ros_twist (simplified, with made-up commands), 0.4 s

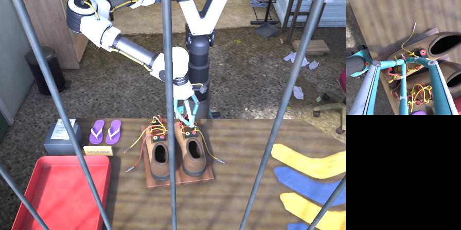R 480 -134 916, 17 17 -97, 54 -84 -5, 4, tips 0 -4 199, 11 7 199, -7 5 199. Base. Camera 1298 -305 1835, -69 8 -72, 14 99 -2

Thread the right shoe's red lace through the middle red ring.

twist: {linear: {x: 0.006, y: 0.022, z: 0.022}, angular: {x: -0.53, y: 0.05, z: 0.38}}
gripper: {position: 0.004}
thumb: {thumb_x: 0.000, thumb_y: 0.000, thumb_z: 0.000}
index: {index_x: -0.001, index_y: -0.001, index_z: 0.003}
middle: {middle_x: 0.000, middle_y: 0.000, middle_z: 0.000}
cmd_vel: {linear: {x: 0.000, y: 0.000}, angular: {z: 0.000}}
